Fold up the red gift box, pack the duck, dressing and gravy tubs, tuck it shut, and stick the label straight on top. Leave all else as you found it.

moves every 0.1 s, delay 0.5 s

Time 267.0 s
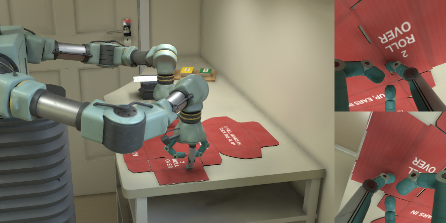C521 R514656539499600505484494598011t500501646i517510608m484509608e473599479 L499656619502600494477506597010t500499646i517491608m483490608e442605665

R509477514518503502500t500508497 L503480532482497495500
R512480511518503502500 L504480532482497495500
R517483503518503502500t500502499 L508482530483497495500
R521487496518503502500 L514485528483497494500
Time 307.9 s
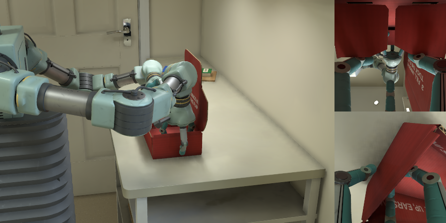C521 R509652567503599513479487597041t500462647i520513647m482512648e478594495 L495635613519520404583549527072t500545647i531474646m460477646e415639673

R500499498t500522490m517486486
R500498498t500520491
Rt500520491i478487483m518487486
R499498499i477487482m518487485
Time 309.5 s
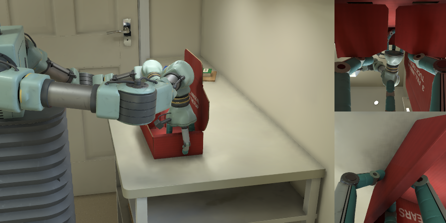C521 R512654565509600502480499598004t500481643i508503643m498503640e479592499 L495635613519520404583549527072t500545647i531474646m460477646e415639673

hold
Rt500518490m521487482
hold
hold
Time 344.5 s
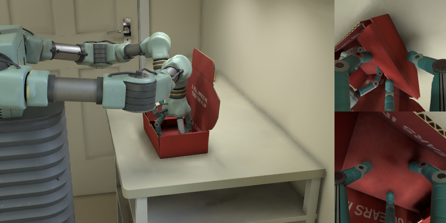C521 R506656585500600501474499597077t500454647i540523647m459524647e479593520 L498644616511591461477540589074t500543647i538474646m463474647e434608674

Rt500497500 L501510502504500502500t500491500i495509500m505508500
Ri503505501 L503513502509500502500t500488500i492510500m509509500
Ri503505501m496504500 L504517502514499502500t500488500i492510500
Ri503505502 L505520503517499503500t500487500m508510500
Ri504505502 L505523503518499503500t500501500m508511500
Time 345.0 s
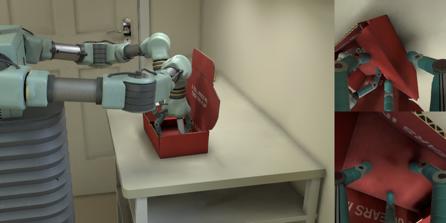C521 R506656585500600501474499597078t500454646i540524646m459524647e479593520 L498644616511591461478540589074t500543647i538473646m463474646e434608674

Rt500497501m496503501 L507513503517499502500i490508500m510509500
L505508502516499501500i490507500m510507500
L505507502514499500500i490506500m498500500
L505506502512500500500i489507500
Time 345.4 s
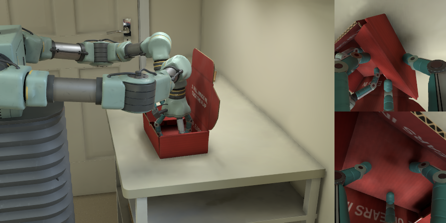C521 R506656585501600502474499597078t500453646i540524646m459524646e479593520 L499646616510595470477532592063t500531647i536474647m466475647e437606671

L505505502511500500500t500498499i494504499m501501499
Rt500499501 L504503502508500500500t500487496i488507494m517510494
Ri503506503 L503501503t500477491i478513485m530518485
L501500503t500472488i471517478m534520478
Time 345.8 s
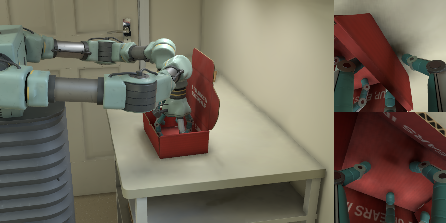C521 R506656586500600501474499597078t500452646i541523646m460524646e479593520 L502652618508599492475510596043t500534647i524486647m477486647e442602666

L500499503t500481491i479513484m524514484
Ri504505502 Lt500485494i483512488m519513487
Rt500498501m496502501 L499499504t500485493i482512487
Li482513486m520514485
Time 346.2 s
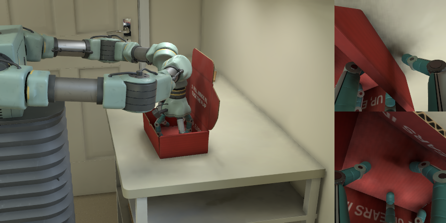C521 R506656586500600501474499597078t500453646i541524646m460524646e479593520 L503654619508600502475501597027t500526645i515490645m483490644e445600663

L499500504t500483491i480514485m521515484
Li480514484m522515483
Rm497501501 Lt500482490
Rm497500501 Li479515483
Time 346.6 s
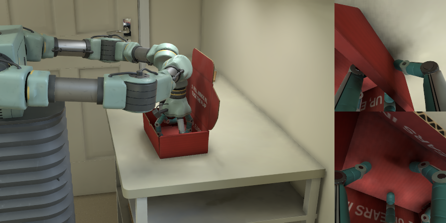C521 R506656585500600501474499597079t500453647i541524647m459525647e479593520 L503654619509600502475500597004t500515642i505495640m495495640e445600663

Rt500498500m498500501 Lt500483491i480515484m521515483
Rm498499501 Lt500484491i481514485m520515484
Rm499499501 Lt500485491
R498510499i505505501 Lt500486492i483513487m518514486
R498503500t500499500m500498500 Lt500487493i484513488m518513487
R498493500m501498500 Li484512488m517513487
R498481500 Lt500488494i485512489m516512488
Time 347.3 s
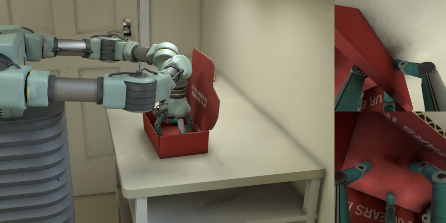C521 R506656586500600501474499597080t500453647i541523647m457525647e479593520 L503654619509600502475500597004t500513643i505494642m495494642e444599663

R498476500t500501500m502498500 Li485511489
R498481500i498498500m502500500 Lt500488494i486510490m515511489
R498491499i496496499 Lt500489494m514511490
Li487510491
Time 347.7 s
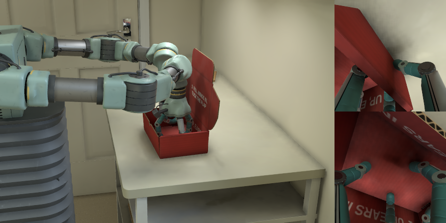C521 R506656586500600501474499597081t500452647i541524647m457525647e479592520 L503654619509600502475500597004t500514643i506494642m495494642e444599664

Lt500489494i488509491m513510490
Lm513510491
R499490499t500491500i507504500m493504500 Lt500489495i488509492
R499473499t500483500i515508500m485508500
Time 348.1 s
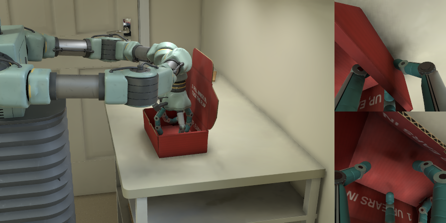C521 R506650586500600500474500597081t500452647i543526648m459524647e480588520 L503653620509600502475500597004t500515644i506495642m495495643e444599664

R494459499500495500500t500482500i516509500m484509500
R485455499500487501500m489506499 Lm512509491
R474462498500478501500 Lt500490494i489508492
R467473498501472501500 Lt500490495i490508493m511508492
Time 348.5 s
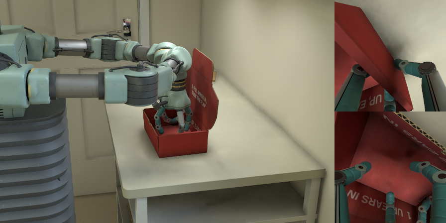C521 R506648586500600500474500597087t500448647i544526647m456526647e480588520 L503653620509600502475500597004t500515644i506495642m495495643e444599664

R464483498501468501500m499501500 Li490507493m511508493
R463488500501467501500 Lm512508492
R464491504500467501500 Li489508493
R465494511500467501500
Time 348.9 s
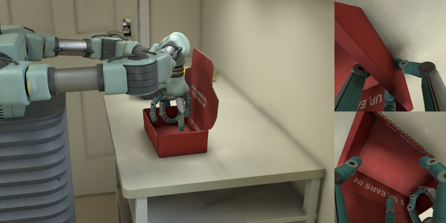C521 R501634585500600500458500591117t500433647i558534647m443533647e480578518 L503653620509600502475500597004t500515644i506495642m494495643e444599664

R467497517500467501500
R467499521500466501500
R468499522500466501500 Li490508493
R468499522501467501500 Lm511508492
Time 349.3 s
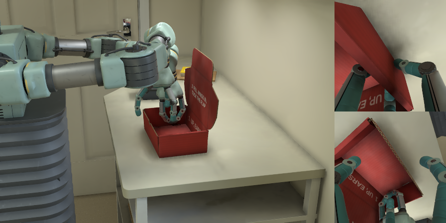C521 R488630586499600501426499567118t500433647i558534647m442534647e480574515 L503653620509600502475500597004t500515644i506495642m494495643e444599664

R468499522501467501500 Li490507493
R468499522501467501500
R471501525500467501500
R475505529500469501500
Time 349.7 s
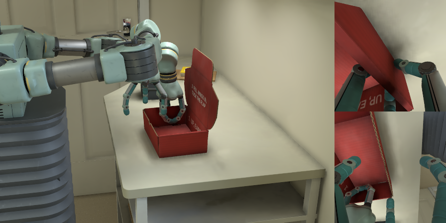C521 R478630592498600500407498537118t500433647i558534647m442534647e479571522 L503653620509600502475500597004t500515644i506495643m494495643e444599664

R485509530500476501500
R498512528501486501500 Lt500489495i489508493m512509492
R506511519
R506506510501499500500
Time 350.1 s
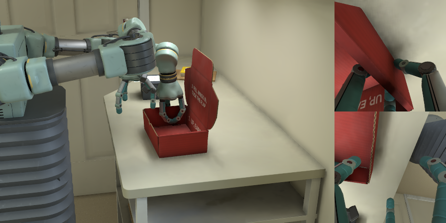C521 R468630600497600500400497497118t500433647i558534647m442534647e477570531 L503653620509600502475500597004t500515644i506495643m494495643e444599664

hold
Li490508493m511508493
Lt500490495i490507493
hold
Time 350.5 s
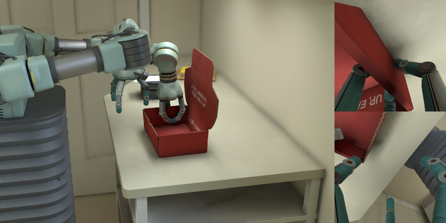C521 R465634610495600499403495475118t500433647i558534647m442534647e474571541 L503653620509600502475500597004t500515644i506495643m494495643e444599664

R499501499 Li491507494
R499505500 Lm510508493
R500508500
R501509500
R501509500
R501510500t500499500
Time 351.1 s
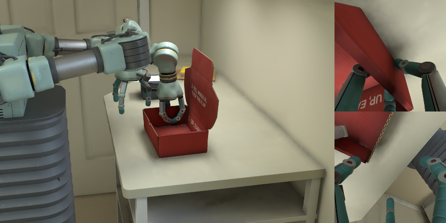C521 R466634611496600499403496475118t500433647i558534647m442534647e474572542 L503653620509600502475500597004t500515644i506495643m494495643e444599664

R501511500 Lm510507494
R501510500499500502500t500497500
hold
Rt500496500
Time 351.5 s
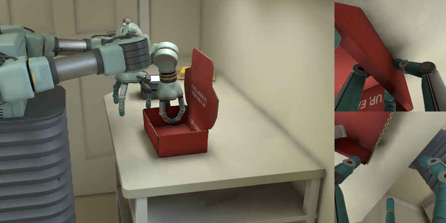C521 R466636612496600500403496475118t500434647i558534647m442534647e474573542 L503653620509600502475500597004t500515644i506495643m494495643e444599664

Rt500495500
hold
Rt500494500 Lt500491496i492507494m509508494
R500508499t500493500 Lt500492496i493506495m508506495
